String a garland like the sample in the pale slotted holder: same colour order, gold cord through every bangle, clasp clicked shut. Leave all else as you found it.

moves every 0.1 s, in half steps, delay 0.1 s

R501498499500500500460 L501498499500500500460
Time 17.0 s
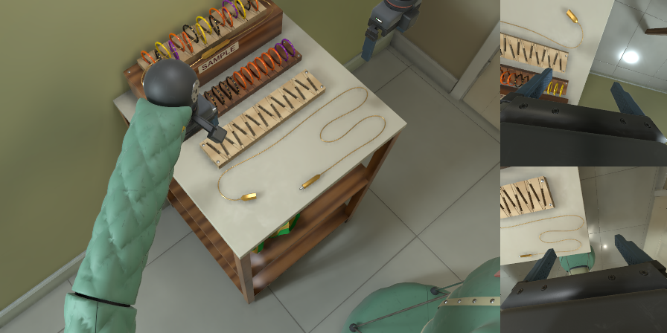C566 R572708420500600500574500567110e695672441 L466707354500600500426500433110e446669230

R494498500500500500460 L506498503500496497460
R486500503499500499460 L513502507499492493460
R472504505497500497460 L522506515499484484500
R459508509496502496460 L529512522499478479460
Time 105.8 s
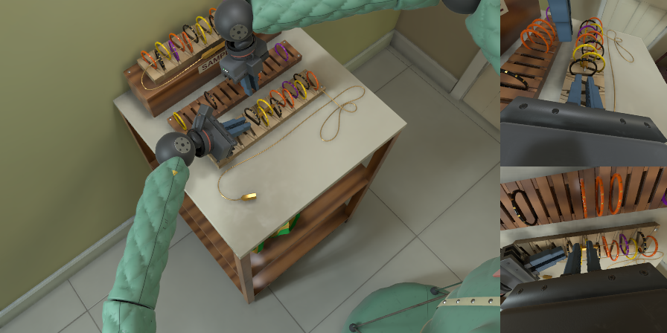C566 R497737414515598484573500568011e615680433 L493748392570543557563500422010e444713235

R506498589496512496500e487512496
R506500578497510497500
R505502554499506499500
R504504524
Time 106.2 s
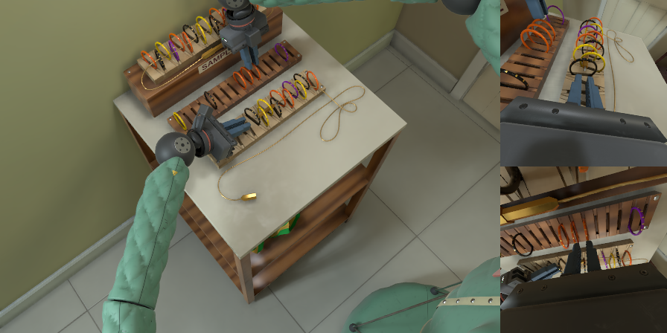C566 R497738431516597480578500563011e616681434 L493748392570543557563500422010e444713234

hold
hold
R503498497
hold
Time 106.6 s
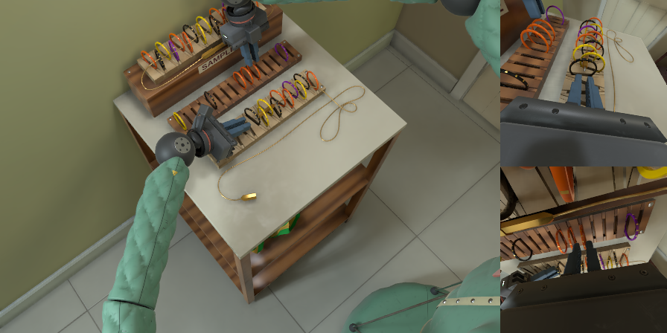C566 R497739431516597480578500563011e616681434 L493748392570543557563500422010e444713234

hold
R503508500 L520498514
R503516500 L538498527
R503518500 L539498529
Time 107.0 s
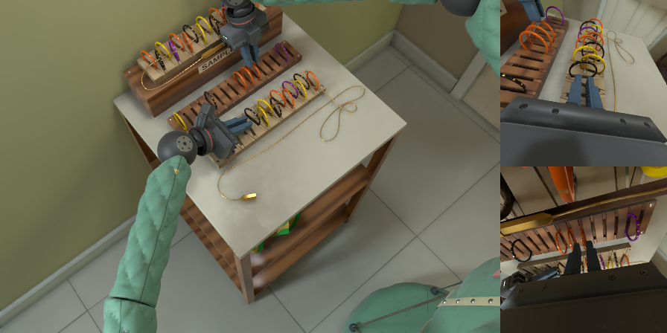C566 R497741431516597480578500563011e616683434 L497748395571543557562500422010e444713238

R503512500 L527498519
R503504497
L507496502
R503496500500502500500 L503496500
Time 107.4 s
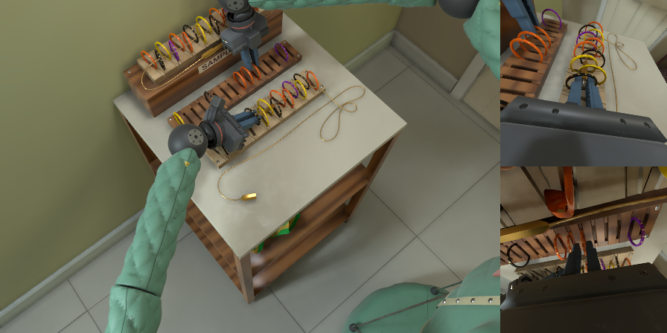C566 R497743431516597480578500563011e616684434 L499748397570543557563500422010e445713240

hold
R503498500500500500500
R503496500500500500489 L503498500500500500490
hold
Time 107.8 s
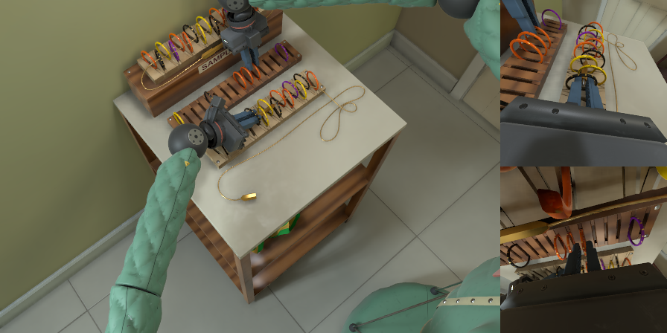C566 R497743431516597480578500563011e616684434 L500748397570542557563500422004e445713241

hold
hold
R503494497 L501496496
R503478497 L495496480
